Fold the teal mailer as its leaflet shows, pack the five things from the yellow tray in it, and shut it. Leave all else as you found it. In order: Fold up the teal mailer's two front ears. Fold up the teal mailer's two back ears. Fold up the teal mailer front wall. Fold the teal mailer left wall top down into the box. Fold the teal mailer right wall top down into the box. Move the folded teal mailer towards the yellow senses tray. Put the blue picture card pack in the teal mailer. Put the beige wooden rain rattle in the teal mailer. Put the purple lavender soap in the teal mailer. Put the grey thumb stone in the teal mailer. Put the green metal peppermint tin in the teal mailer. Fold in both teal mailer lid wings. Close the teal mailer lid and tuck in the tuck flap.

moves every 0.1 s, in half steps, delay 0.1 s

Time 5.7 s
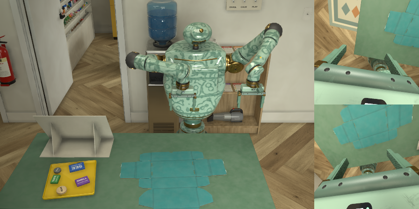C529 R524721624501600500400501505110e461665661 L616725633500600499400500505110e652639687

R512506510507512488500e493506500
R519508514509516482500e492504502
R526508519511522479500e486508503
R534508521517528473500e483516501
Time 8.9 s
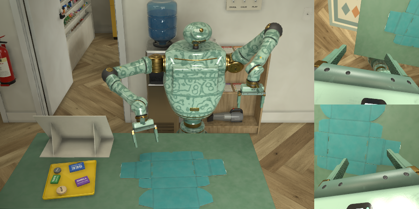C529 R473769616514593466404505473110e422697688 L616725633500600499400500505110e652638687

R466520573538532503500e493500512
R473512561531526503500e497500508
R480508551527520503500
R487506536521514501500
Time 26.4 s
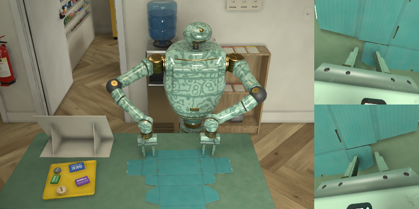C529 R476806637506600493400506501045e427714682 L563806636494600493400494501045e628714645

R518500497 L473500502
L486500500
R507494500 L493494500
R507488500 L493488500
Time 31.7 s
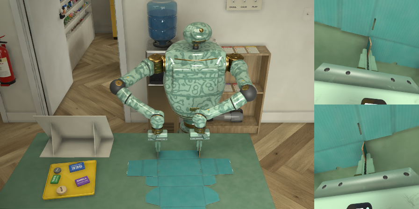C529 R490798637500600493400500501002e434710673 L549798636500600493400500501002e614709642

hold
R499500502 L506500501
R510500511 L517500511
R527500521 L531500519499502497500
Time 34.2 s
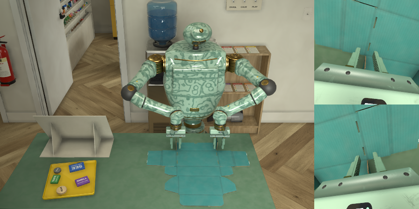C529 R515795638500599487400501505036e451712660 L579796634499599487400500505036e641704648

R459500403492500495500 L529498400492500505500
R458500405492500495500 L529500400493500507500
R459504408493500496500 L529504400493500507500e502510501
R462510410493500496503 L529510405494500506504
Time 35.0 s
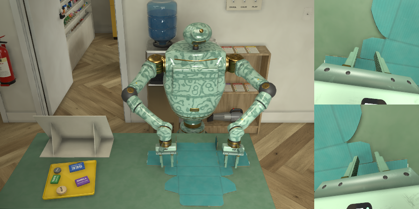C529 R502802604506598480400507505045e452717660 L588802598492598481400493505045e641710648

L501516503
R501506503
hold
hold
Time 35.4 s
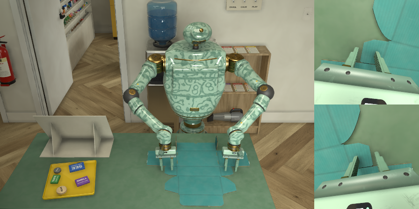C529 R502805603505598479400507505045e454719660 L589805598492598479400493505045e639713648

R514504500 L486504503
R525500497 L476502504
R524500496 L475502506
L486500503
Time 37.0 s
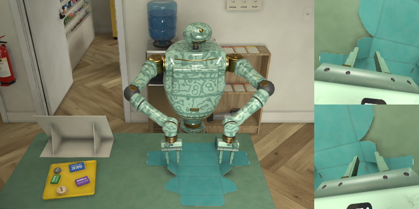C529 R510792602509597479401511506045e454713658 L581792598489597480401489505045e640706647

R462552504499500468500 L538550500501500532500e550546536
R493556503499500476500 L504556500500500523500e513546517
R509540501499500487500 L491538499499500513500e497530505
R506514501
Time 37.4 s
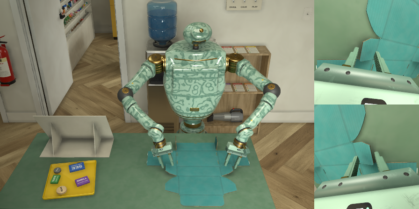C529 R504800603530593478405532505045e445721666 L587800598468593481405468505045e649714654

R512488500 L490488501
R521476501 L479478503
R532470499 L467470503
R542468498 L459468505
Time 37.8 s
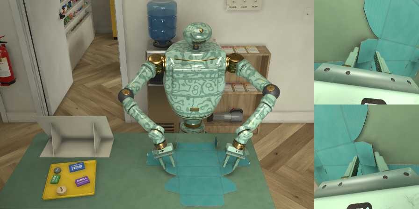C529 R507799603532592477406534505045e446721665 L584799598466592480406466505045e648714653

R552468497e523482479 L448468503
R558472498501500498495e529484476 L443474504502500501495
R552484497e530492479 L447484505
R546496498500500500495 L453494504500500500494
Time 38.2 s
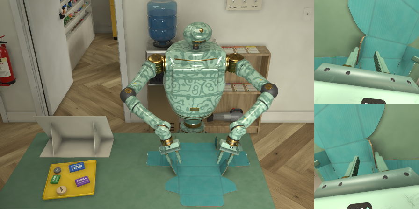C529 R516794602532592478406534505040e450718662 L575794599466592481406466505040e644711650

R542506498 L458506502
R539514498498500499495 L463514503500500500495
R533524500 L469524504
R526530500 L475532503
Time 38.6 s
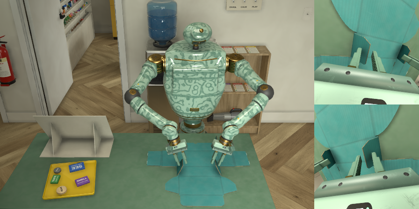C529 R525795602532592478406534505031e456719659 L566795599466592481406466505030e638712648

R518536502 L480536502
R512534500 L487534501
R506522501 L493520500
R502508501 L497508501
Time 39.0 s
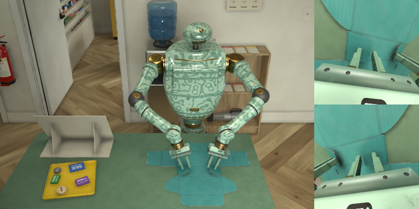C529 R529801601532592478406534505031e461724658 L562802599466592481406466505030e633717647

R502504501
hold
R502500501 L499498502
R496480500501498506500 L506480501500498496500
R486458496501498510500 L516458501499498490500
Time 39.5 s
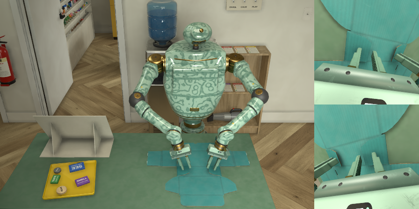C529 R529802601532592478406534505031e462723658 L562802600467592481406467505030e632717647

R470446495501498517500 L532448499499498483500
R455450500501496522509 L545450500499504478500e513444494
R447446502500478526500 L550444507495522478500
R446444504500458526513 L546438521491544480494
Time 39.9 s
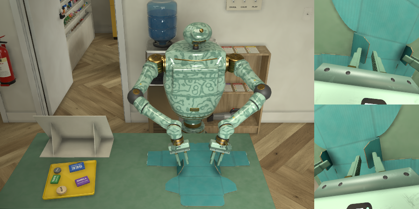C529 R524793601522595478403523503040e460717657 L567793599477595480403477505030e635709646

R463460503502442523500 L513456558491560487500
R486484503504436517512 L477482594493568493494
R496498502504432512500e513498494 L453496612493572496500
R499502502504432512512 L450496617493572496495
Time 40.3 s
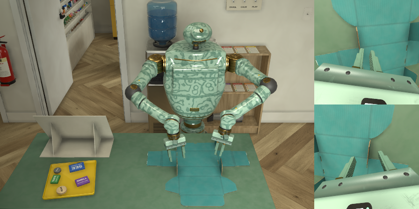C529 R516785601513598486408507462065e458711656 L569785613478596483413489548017e642702648

R499502502504434512500 L450496617495572497500
R501502503503434511512 L453498617495572497500
R501502503503432511500 L453498617495572497500e470500488
R499502502503434511512 L451498616494570499500e457500485
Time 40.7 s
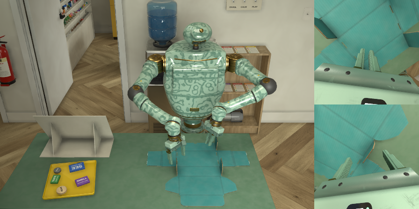C529 R516786602510599494436502423089e462712654 L559785637474596491448494585012e638702647

R499504502503434511500 L444498616494568499500
R500508500503436511509 L434500612494564499500
R500522500503440511500 L413504597496550502500
R497540501502450508500 L393510577499534506487
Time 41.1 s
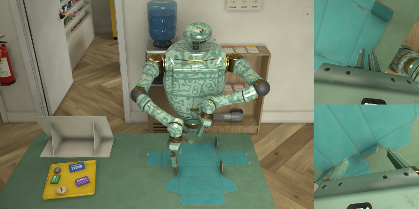C529 R516787602504600499472500404110e466714653 L549785657473596498488499599012e628703643

R499568502501470506500 L378514558499518509500
R499586502501488503500 L376522540500506512500
R501568503 L407550520
R502538501 L448574503501498506500
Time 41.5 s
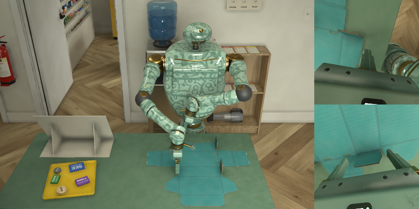C529 R515802602500600501497501400110e473723654 L522789671468595502505500600000e601714644

R500518500 L480558497
R500514500 L496524495
R500508500 L500504496
hold
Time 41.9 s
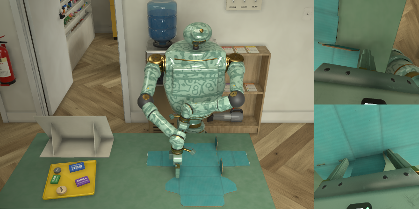C529 R516805602500600500496500400109e474725655 L518798671466594502504500600000e599720646

hold
hold
hold
hold
R499506502500500500478 L501500484
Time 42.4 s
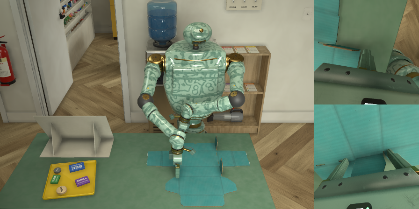C529 R516805602500600500496500400109e474725655 L518798670466594502504500600000e600720646

L502496471499500502500
L501480465
R500506500 L499462468
L499454457
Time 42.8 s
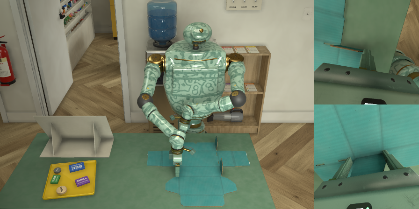C529 R516805602500600500496500400087e474725655 L518797666465594502504500600000e601718645

L499456450
L499464438
L499472438
L502470466
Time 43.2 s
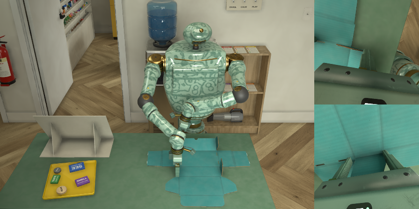C529 R516805601500600500496500400088e474725655 L518788658465594502504499600000e603711643

L513470506
L534488543497498501500
L552518563494498501500
L548552566488496504500
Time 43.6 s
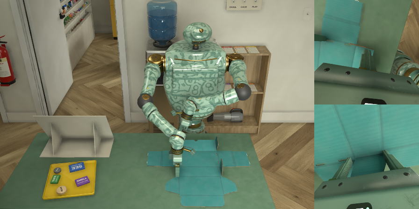C529 R516805601500600500496500400088e474725655 L521783657465594501504500600000e607707642

L532574555482492510500
L516588534481492512500
L508584510484494507500
L502536485493498503500
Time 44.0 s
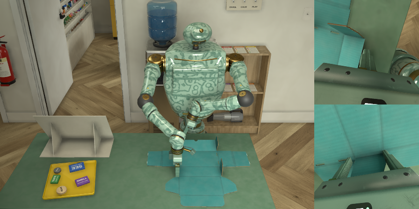C529 R516805601500600500496500400088e474725655 L528797668460591489499511599000e611721645

L500478467502502501500
L500450455509504501500
L499454450513504499500
L497466441513504499500
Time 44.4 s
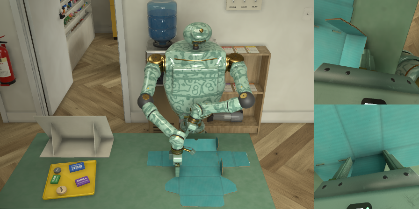C529 R515805601500600500496500400088e474725655 L529798664459591490499511599000e614720645

L495476436510504499500
L496488434510504499500
L497500444510504499500
L499512464
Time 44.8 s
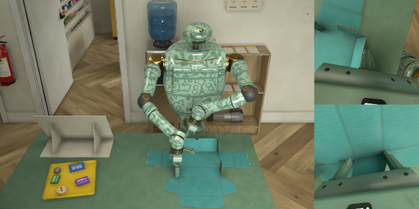C529 R515805601500600499496499400088e474725655 L528791652459591502504500600000e615709642

L498520485
L500518496
hold
hold
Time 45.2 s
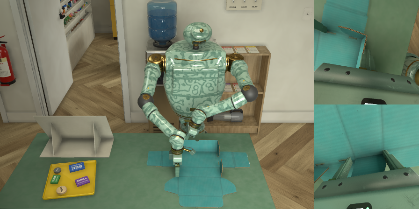C529 R515805601500600499496499400088e474725655 L528793649459591503505499600000e615710643

L503512495501502498500
R501500506501502498522 L505512492503504499500
R496472507502504497500e478478498 L505514492
R491444506500506493500e456462498
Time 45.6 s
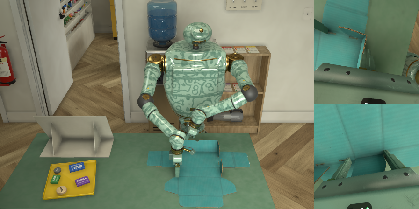C529 R515805602501600500496500400110e472724655 L528792648459591504506499600000e615709642

R492452514500504493500
R497480527501502494500 L506516499
R501488529500500496500
R505480527500500496490
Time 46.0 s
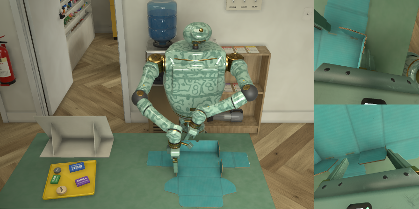C529 R514797605505600499493500400110e464719656 L528792648459591504507499600000e616709642

R505472527503500492500
R505470527504498490492
R503472530
R503476540504500498491
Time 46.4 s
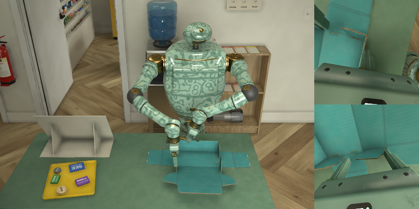C529 R514791608510600498493498400097e459717657 L529792648459591504507499600000e616709642

R503480544506500499500
R504486547506500499493
R504494550
R505500553507500497496
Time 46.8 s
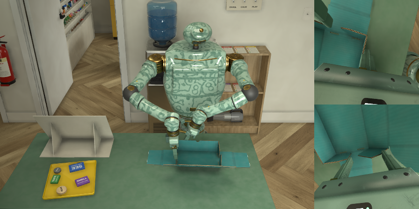C529 R515785617511599497493497400082e452713660 L529792648459591504507499600000e616709643

R502508553506498494500
R502514549506498494500
R501520536
R502522520506500499477
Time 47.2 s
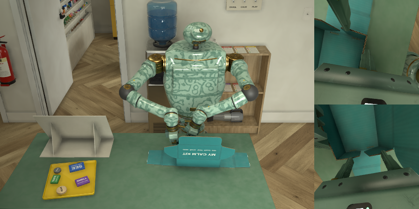C529 R516785626514599497494498400079e447714663 L529792648459591504507499600000e616709643

R499524509
R499520502
hold
hold
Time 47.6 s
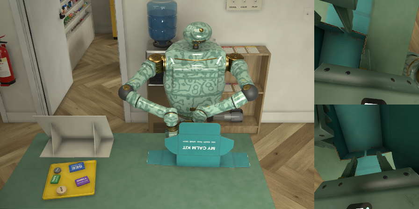C529 R516787628515599498494498400055e447715663 L529792648459591504507499600000e616709643

hold
L512482510503498499500
L532450517505490496500
L573450501509468494500
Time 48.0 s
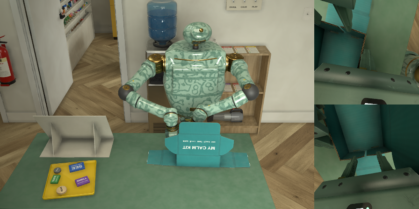C529 R516787628515599498494499400055e447715663 L532788650460592503504498600000e618706642

R498518499 L614470477514444490516e596452513
L637486463517430487500e606460524
L641488459518426486509
L641494456517428485500
